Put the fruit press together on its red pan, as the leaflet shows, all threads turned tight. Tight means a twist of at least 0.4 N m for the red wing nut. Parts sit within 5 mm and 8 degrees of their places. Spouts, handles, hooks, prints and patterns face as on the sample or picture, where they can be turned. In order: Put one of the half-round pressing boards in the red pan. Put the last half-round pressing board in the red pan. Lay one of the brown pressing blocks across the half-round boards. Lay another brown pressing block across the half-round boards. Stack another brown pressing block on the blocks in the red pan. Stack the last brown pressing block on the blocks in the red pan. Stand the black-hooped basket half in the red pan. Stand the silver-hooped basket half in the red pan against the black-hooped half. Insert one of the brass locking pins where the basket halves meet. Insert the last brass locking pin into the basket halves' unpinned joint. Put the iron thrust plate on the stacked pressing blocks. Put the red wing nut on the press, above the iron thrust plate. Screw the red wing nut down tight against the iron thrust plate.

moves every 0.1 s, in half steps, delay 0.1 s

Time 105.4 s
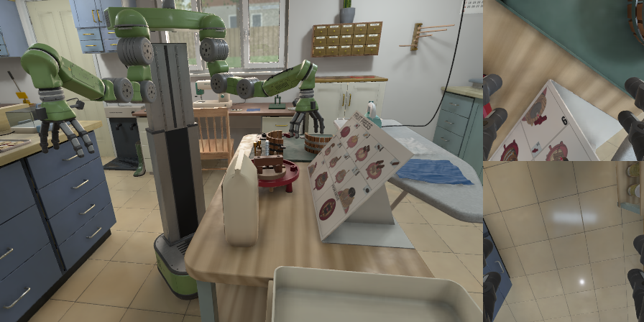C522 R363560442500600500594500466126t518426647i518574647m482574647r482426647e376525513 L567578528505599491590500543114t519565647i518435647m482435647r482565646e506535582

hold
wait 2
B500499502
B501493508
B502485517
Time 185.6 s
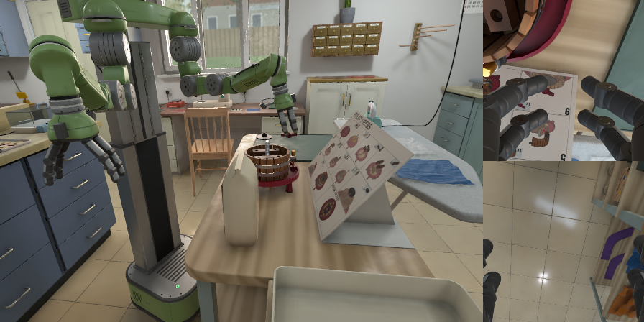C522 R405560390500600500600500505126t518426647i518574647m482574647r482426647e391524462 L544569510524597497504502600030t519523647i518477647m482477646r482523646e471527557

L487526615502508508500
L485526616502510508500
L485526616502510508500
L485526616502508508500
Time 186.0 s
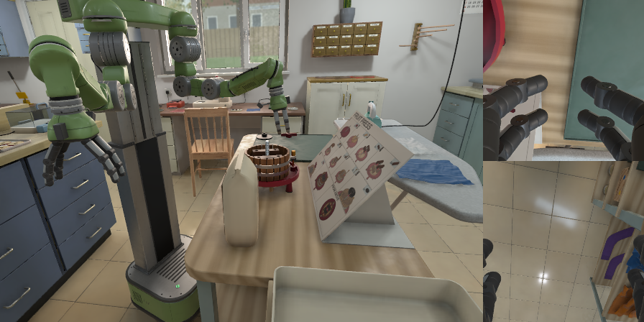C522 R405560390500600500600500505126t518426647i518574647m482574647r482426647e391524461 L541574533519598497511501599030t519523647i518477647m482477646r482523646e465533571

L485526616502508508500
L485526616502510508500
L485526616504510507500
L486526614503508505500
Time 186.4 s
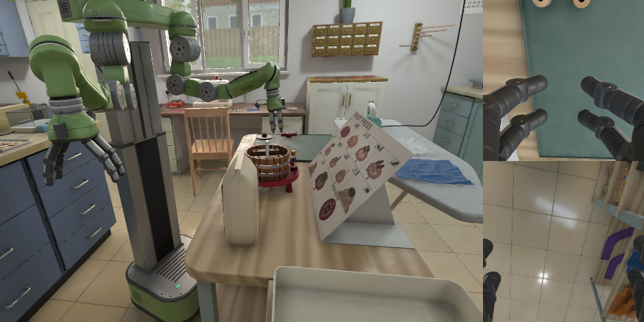C522 R405560390500600500600500505126t518426647i518574647m482574647r482426647e391524462 L538580557513599496517501598030t519523647i518477647m482477646r482523646e459537581

L485526612503508505500
Re502498499 L484526614504510507500e488520527
L484524614504510507500
L486524614503508505500
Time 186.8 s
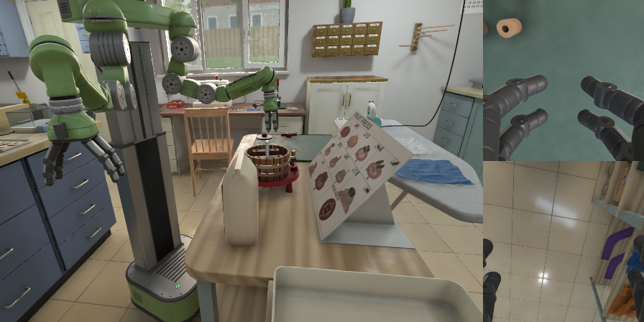C522 R405560390500600500600500505126t518426647i518574647m482574647r482426647e391524462 L534585580509600497524501597030t519523647i518477647m482477646r482523646e454540588

L487524611503508505500
L485526612504508507500
L485524612504510507500
L486524609503510505500
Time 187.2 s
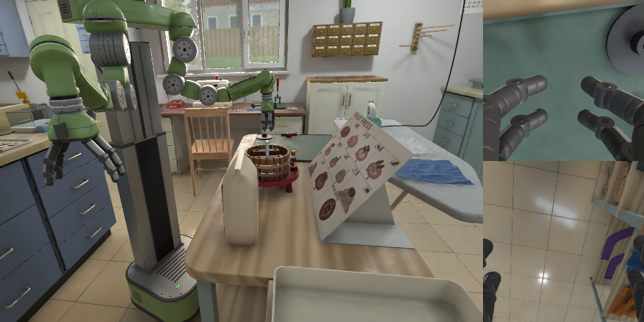C522 R405560390500600500600500505126t518426647i518574647m482574647r482426647e391524462 L532590603504600498530501595030t519523647i518477647m482477646r482523646e454543593

L487522599503508505500
L489520587505506504500
L491514569504506503500
L493510552
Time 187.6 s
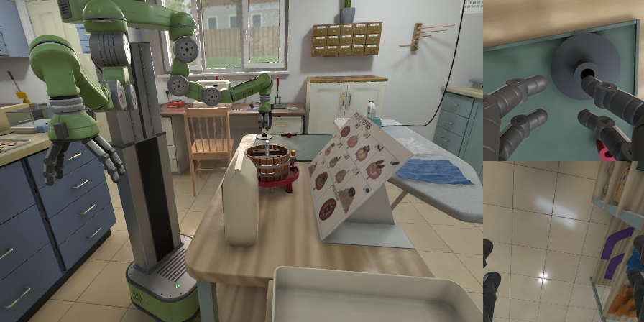C522 R405560390500600500600500505126t518426647i518574647m482574647r482426647e391524462 L529595622501600499535501593030t519523647i518477647m482477646r482523646e456545598

L495506532501502502500
L496504518
hold
L499498503502500499500
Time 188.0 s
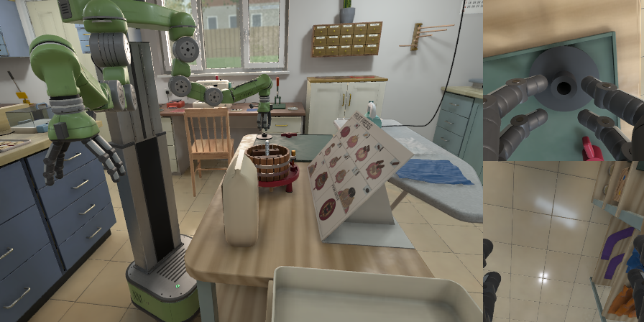C522 R405560390500600500600500505126t518426647i518574647m482574647r482426647e391524462 L528597628499600499537501593030t519523647i518477647m482477646r482523646e458545601

L498498501
hold
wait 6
L499500498
hold
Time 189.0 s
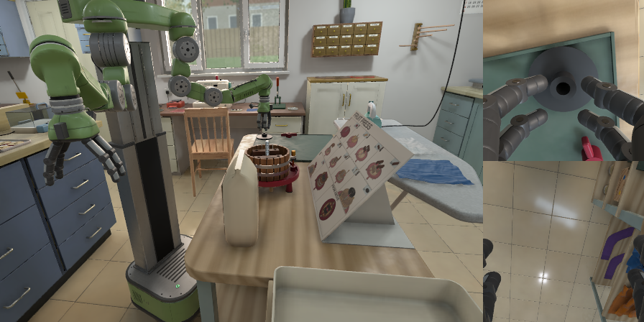C522 R405560390500600500600500505126t518426647i518574647m482574647r482426647e391524462 L528596628500600500537500593030t519523647i518477647m482477646r482523646e457546601

hold
hold
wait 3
L499512503
L499526503
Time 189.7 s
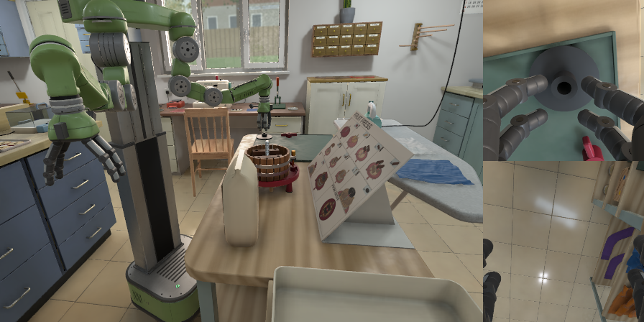C522 R405560390500600500600500505126t518426647i518574647m482574647r482426647e391524462 L528597628500600500537500593030t519523647i518477647m482477646r482523646e457546601

L499538503
L499542503
L498534501
L498520501
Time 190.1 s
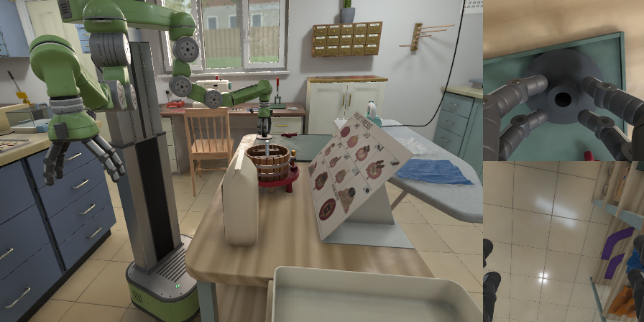C522 R405560390500600500600500505126t518426647i518574647m482574647r482426647e391524462 L529605628499600500537500593030t519523647i518477647m482477646r482523646e457548601

L498508501
hold
hold
hold
Lt500497500i500503500m500502500r500498500
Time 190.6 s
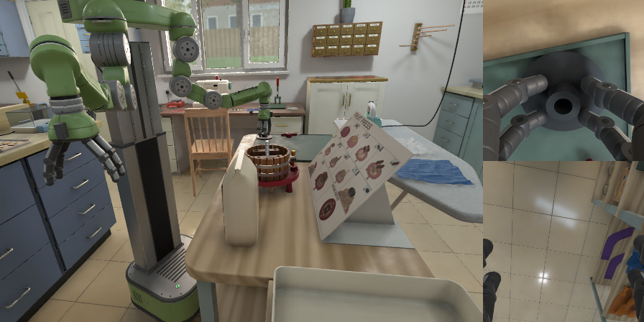C522 R405560390500600500600500505126t518426647i518574647m482574647r482426647e391524462 L528606628500600500537500593030t519523647i518477647m482477646r482523646e457550601

Lt500495500i500506500m500504500r500495500
Lt500495500
Lt500495500i500506500m500504500r500495500
Lt500495500i500506500m500504500r500495500
Lt500495500i500506500m500504500r500495500
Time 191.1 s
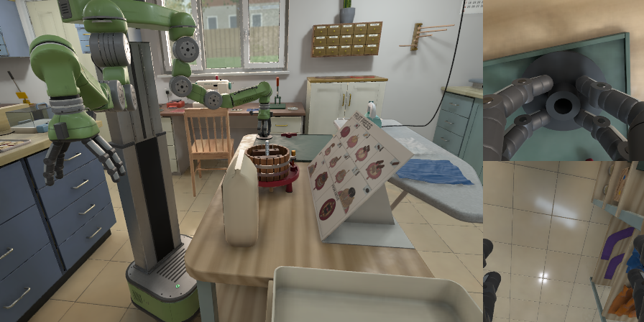C522 R405560390500600500600500505126t518426647i518574647m482574647r482426647e391524462 L529606628500600500537500593019t519518647i518483647m482480646r482518646e457550601

Lt500495500i500506500m500504501r500495500
Lt500495500i500506499m500504500r500495500
Lt500495500i500506499m500505500r500495500
Lt500495500i500506500m500505500r500494500
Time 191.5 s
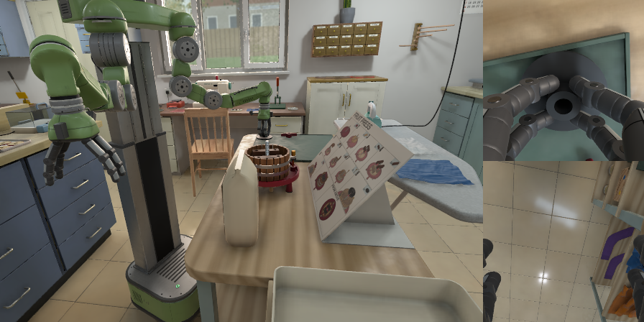C522 R405560390500600500600500505126t518426647i518574647m482574647r482426647e391524462 L528606628500600500537500593007t519512647i518489647m482485647r482514647e457550601

Lt500495500i500506500m500505500r500494500
Lt500494500i500506499m500506500r500493499
Lm500507499r500492498
Lm500508499r500493498
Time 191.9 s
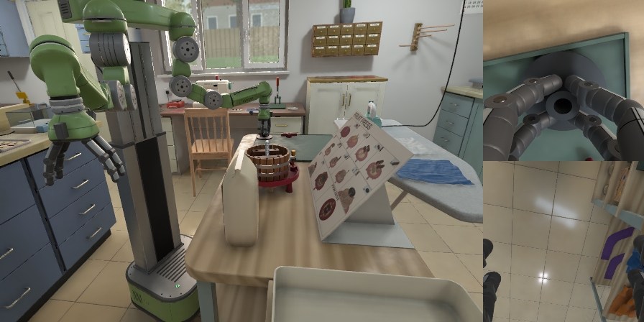C522 R405560390500600500600500505126t518426647i518574647m482574647r482426647e391524462 L528606628500600500537500593001t519507648i518491648m482488648r482511648e457550601

Lt500494497i500509496m500507497r500491496
Lt499489494i500517492m500515493r500483492
Lt499483491i500525487m500523488r500476488
Lt499482490i500528485m500525486r500474486
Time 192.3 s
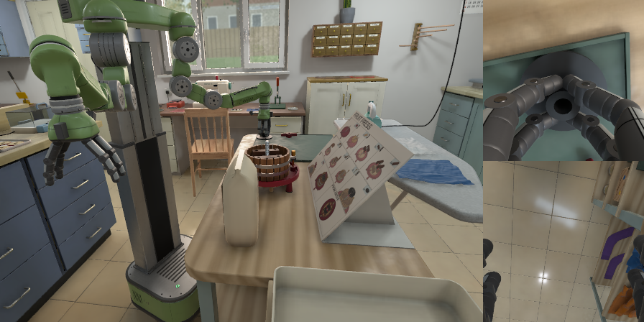C522 R405560390500600500600500505126t518426647i518574647m482574647r482426647e391524462 L528606628500600500537500593000t519505647i518492648m482490647r482508647e457550601

Lt499483491m500524487
hold
Li500525486
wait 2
L499490498
L498480492
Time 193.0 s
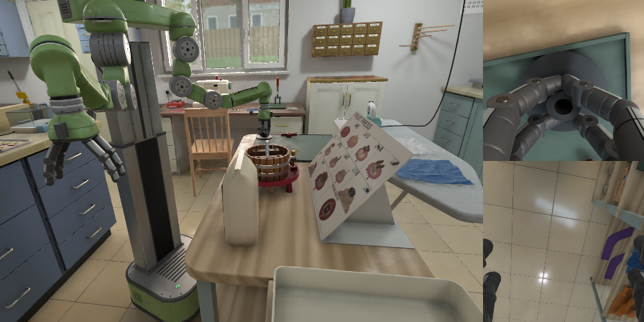C522 R405560390500600500600500505126t518426647i518574647m482574647r482426647e391524462 L528607628500600500537500593000t520503646i518494647m482492646r482507647e457550601

L498466471
L495454446
L493446422500502500500
L491448406
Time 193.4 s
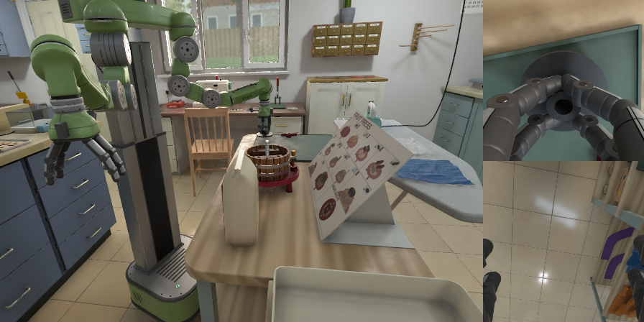C522 R406560391500600499600500505126t518426647i518574647m482574647r482426647e391524462 L528600620500600500537500593000t520503646i518494647m482493646r482507647e455548598

L492452399
L492456396498502501500
L493460394498504501500
L492462392e496480477
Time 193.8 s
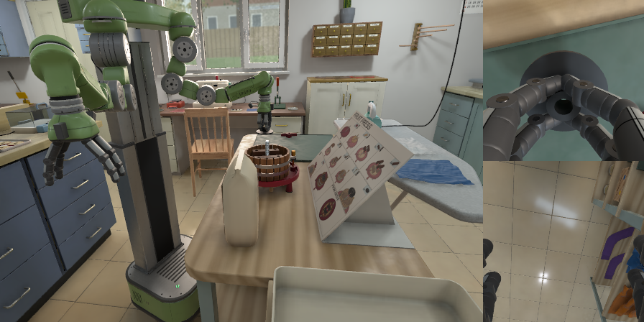C522 R405560390500600500600500505126t518426647i518574647m482574647r482426647e391524462 L527590599500600501538499592000t520503646i518494647m482493646r482507647e451543593

L492462392e502486478
L492460392498502501500e508488477
L490462393e514490476
L492462392498502501500e515486473
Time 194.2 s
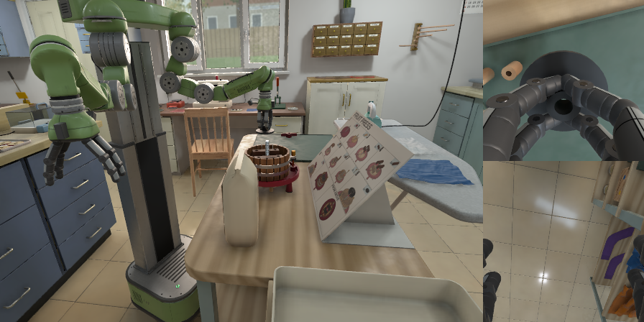C522 R405560390500600500600500505126t518426647i518574647m482574647r482426647e391524462 L525583577500600501540499592000t520503646i518494647m482493646r482507647e451540588

L493460394e520484470
L493460394498502501500e523480467
Re502502499 L493462394e523474464
L492462392497502499500
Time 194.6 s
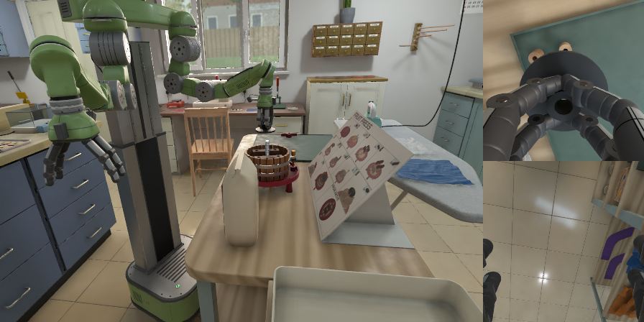C522 R405560390500600500600500505126t518426647i518574647m482574647r482426647e391524462 L524576555499600501541499591000t520503646i518494647m482493646r482507647e455537582

L491460395497502499500e529476454
Re502504499 L491460395e530474451
L492460396500502500500
L492460396
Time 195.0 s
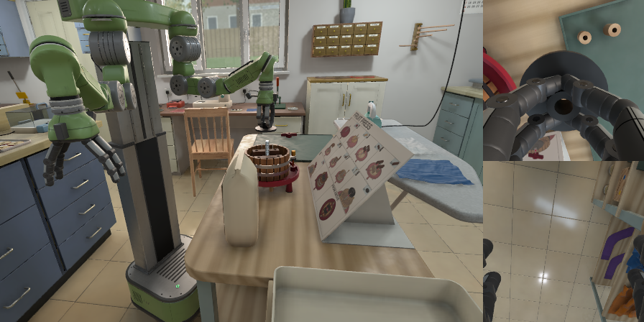C522 R405560390500600500600500505126t518426647i518574647m482574647r482426647e391525462 L522567530500600501542499591000t520503646i518494647m482493646r482507647e462529570

L492462396497504499500
L492462396
L492464396
L492466396
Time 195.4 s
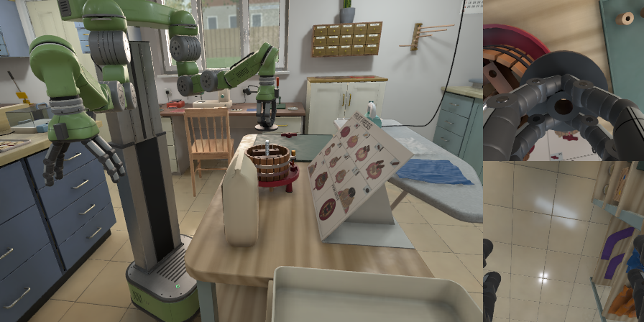C522 R405560390500600500600500505126t518426647i518574647m482574647r482426647e391525462 L521561510500600501544500590000t520503646i518494647m482493646r482507647e466523561

L492472399497502499500
L492482404
Re501502497 L492498417499502498500e517472440
L495512434
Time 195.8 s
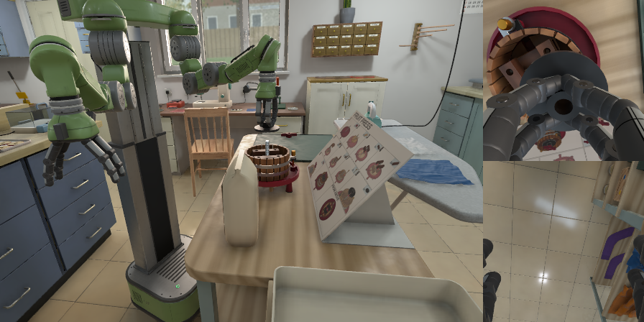C522 R405561390500600500600500505126t518426647i518574647m482574647r482426647e391525462 L520557489499600501544500590000t520503646i518494647m482493646r482507647e470515547

L497522458497502499500
L500526479
L500520496
L499512503
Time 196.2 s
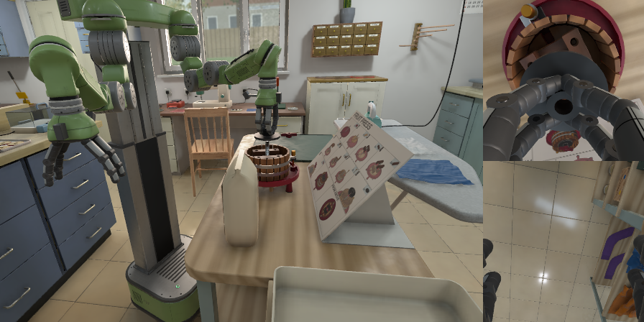C522 R405561390500600500600500505126t518426647i518574647m482574647r482426647e391525462 L519562480499600501545500589000t520503646i518494647m482493646r482507647e472514540

hold
hold
hold
hold
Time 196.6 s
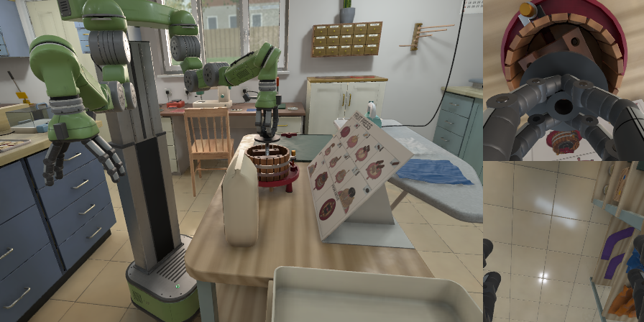C522 R405560390500600500600500505126t518426647i518574647m482574647r482426647e391525462 L519563480500600500545500589000t520503646i518494647m482493646r482507647e472515540

hold
L499496507
hold
hold
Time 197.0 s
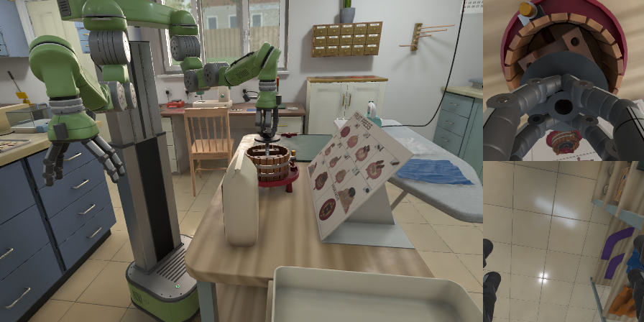C522 R405561390500600500600500505126t518426647i518574647m482574647r482426647e391525462 L519564480500600500545500589000t520503646i518494647m482493646r482507647e472515540

hold
L497498504
L497502504
L497504504
L497504504
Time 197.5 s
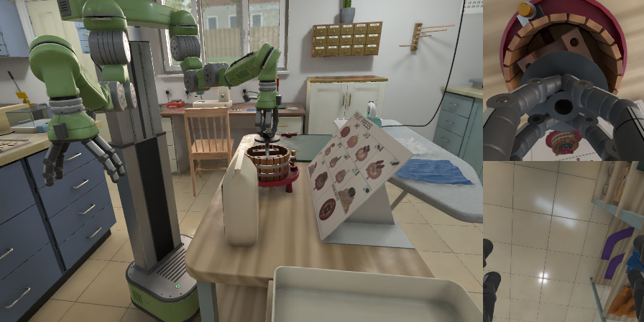C522 R405561390500600500600500505126t518426647i518574647m482574647r482426647e391525462 L519564480500600500545500589000t520503646i518494647m482493646r482507647e472516540

L497504504
L499504503
L499506503
L500510504
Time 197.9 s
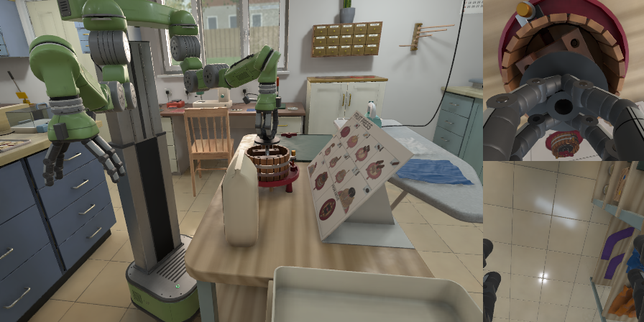C522 R405560390500600500600500505126t518426647i518574647m482574647r482426647e391525462 L519566480500600500545500589000t520503646i518494647m482493646r482507647e472517540

L498518505
L498522505
L497524504
L497524504
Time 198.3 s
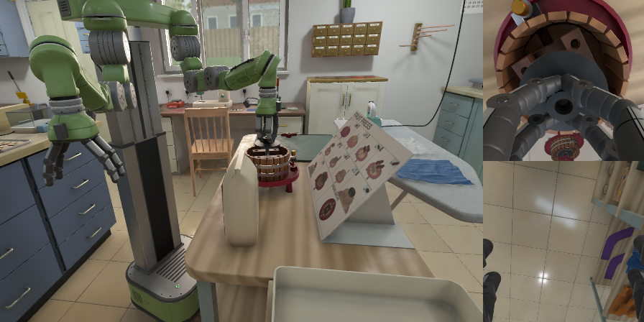C522 R405560390500600500600500505126t518426647i518574647m482574647r482426647e391525462 L519570480500600500545500589000t520503646i518494647m482493646r482507647e472519541

L497524504
L497522504
L497516504
L499508503
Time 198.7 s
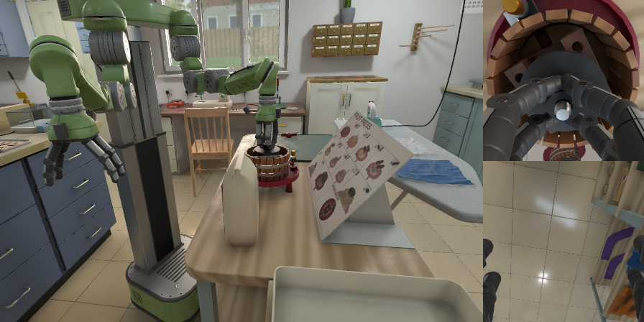C522 R405560390500600500600500505126t518426647i518574647m482574647r482426647e391525462 L519576481500600500545500589000t520503646i518494647m482493646r482507647e471522541

L499502503
hold
hold
L497498504m500522488r500476487
Lt499493495i500516491m500514492r500484491
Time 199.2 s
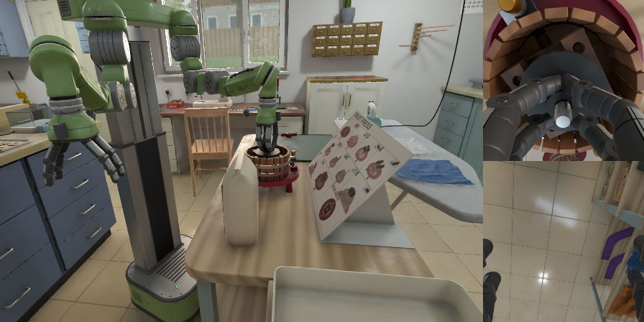C522 R405560390500600500600500505126t518426647i518574647m482574647r482426647e391525462 L519577480500600500545500589000t520503646i518494647m482493646r482507647e471523541

Lt499506499i500500497m500499498r500500497
Lt499516500i500488499m500489500r500511499
Lt499516501i500486500m500487501r500512500
Lt498515501i500485501m500487501r500512501
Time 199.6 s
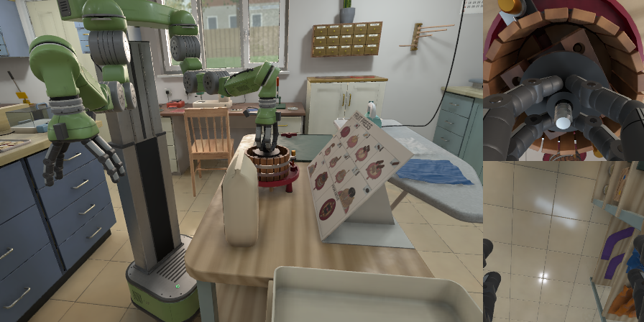C522 R405560390500600500600500505126t518426647i518574647m482574647r482426647e391525462 L519577480500600500545500589008t519513645i518489646m482488645r482512645e471523541

Lt499505501i500490501m500491501r500506501
Lt499500500i500498500m500498500r500501500
Lt500498500m500501500r500499500
L500500504i500503500
hold
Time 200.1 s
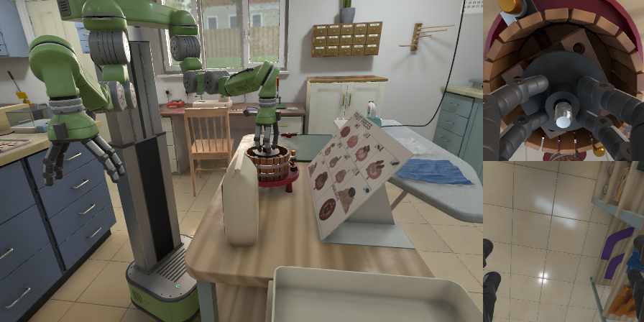C522 R405560390500600500600500505126t518426647i518574647m482574647r482426647e391525462 L519577480500600500545500589026t518521646i518478646m482479646r482520646e471523541

Lm500501500
hold
L497496504
L497488504
L498474505
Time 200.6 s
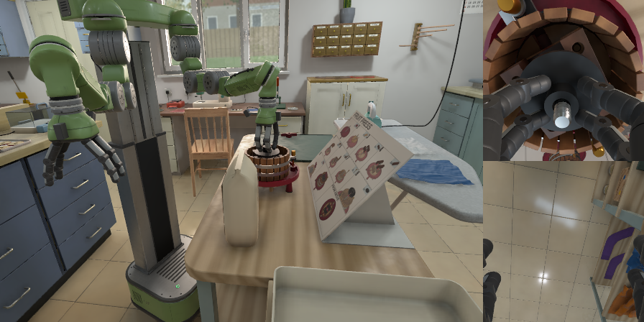C522 R405560390500600500600500505126t518426647i518574647m482574647r482426647e391525462 L519577481500600500545500589024t518520646i518480647m482480646r482520646e471523541

L503448517502498499500
L509430532502496499500t500503500i500496500m500497500r500504500
L518436561500494500500t500506500i500494500m500494500r500506500
L525460589500492500500i500494500
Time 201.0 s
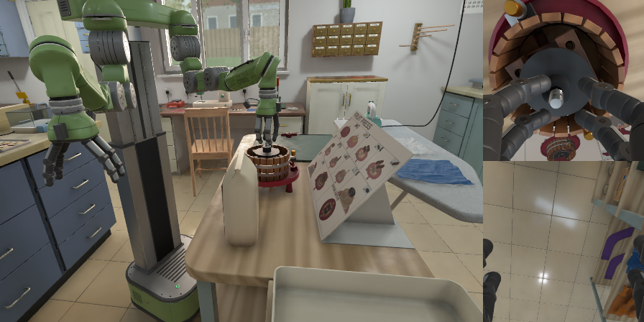C522 R405561390500600500600500505126t518426647i518574647m482574647r482426647e391525462 L520568483500600500544499590025t518521646i518480647m482480646r482520646e471519542

L530488607501490502500e505518557
Re503504496 L532512610501490502500e503530558
L532526610501492502500r500501500
L532528610500492500500
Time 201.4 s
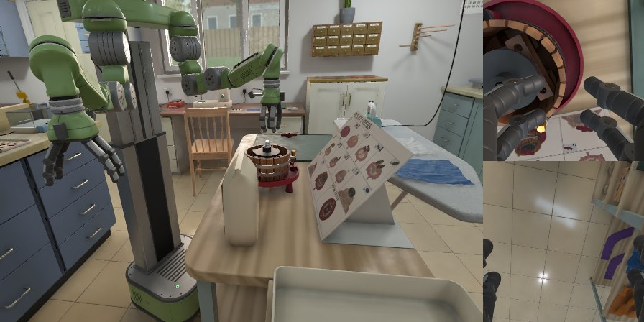C522 R405560390500600500600500505126t518426647i518574647m482574647r482426647e391525462 L526564503500600500538500592036t518526646i518474647m482474646r482525646e471521554

L532528610500490500500
L531526609503490501500
L531526609503490501500
L531528609502490499500
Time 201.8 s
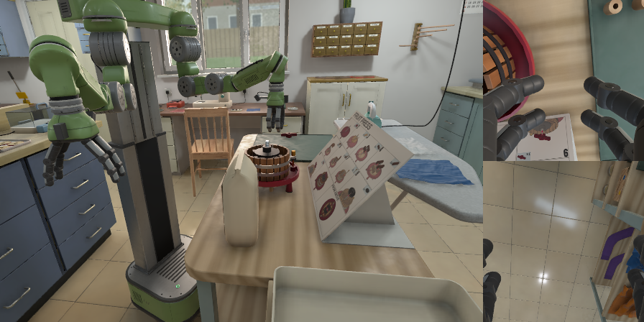C522 R405560390500600500600500505126t518426647i518574647m482574647r482426647e391525461 L533570525500600500532500595036t518526646i518474647m482474646r482526646e470527566

L531528609500490500500
L531528609500492500500
L533528608500492500500e508526539
L531528609502490499500e512526537
